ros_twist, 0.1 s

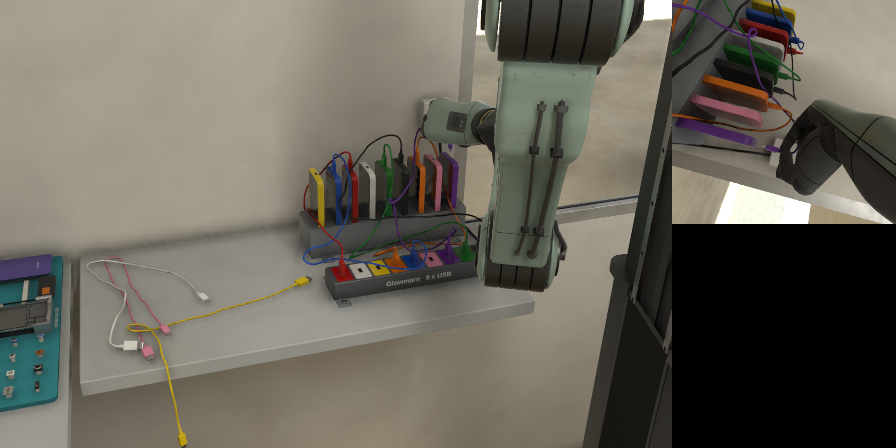R 31 -751 1056, -20 -91 -36, 96 -26 12, 0, tips 20 49 129, 25 61 131, 8 54 75, -14 52 67. Camera 285 672 1612, -2 -88 -47, -100 2 -1

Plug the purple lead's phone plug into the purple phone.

twist: {linear: {x: 0.005, y: 0.014, z: -0.002}, angular: {x: -0.29, y: -0.09, z: 0.49}}
gripper: {position: 0.000}
thumb: {thumb_x: 0.000, thumb_y: 0.000, thumb_z: 0.000}
index: {index_x: 0.000, index_y: 0.000, index_z: 0.000}
middle: {middle_x: 0.000, middle_y: 0.000, middle_z: 0.000}
ring: {ring_x: 0.000, ring_y: 0.000, ring_z: 0.000}
